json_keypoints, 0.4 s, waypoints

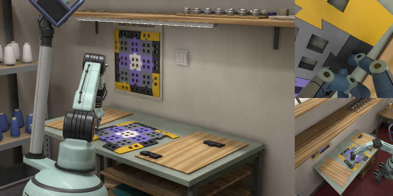R 424 464 16, 3 21 -98, 8 97 21, 22, tips 0 28 103, 13 6 148, -14 6 148. Base. Camera -1079 -1336 749, 71 66 -23, 68 -73 0
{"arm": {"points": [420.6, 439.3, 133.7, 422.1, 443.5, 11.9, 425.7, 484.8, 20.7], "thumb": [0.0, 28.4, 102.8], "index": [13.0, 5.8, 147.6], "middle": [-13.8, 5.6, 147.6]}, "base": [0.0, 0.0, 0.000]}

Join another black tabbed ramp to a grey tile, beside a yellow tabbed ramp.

{"arm": {"points": [420.5, 439.2, 133.9, 421.6, 437.8, 11.0, 426.1, 490.3, 22.2], "thumb": [0.0, 28.3, 101.0], "index": [21.0, 10.8, 146.6], "middle": [-22.8, 10.6, 147.6]}, "base": [0.0, -0.2, 0.000]}
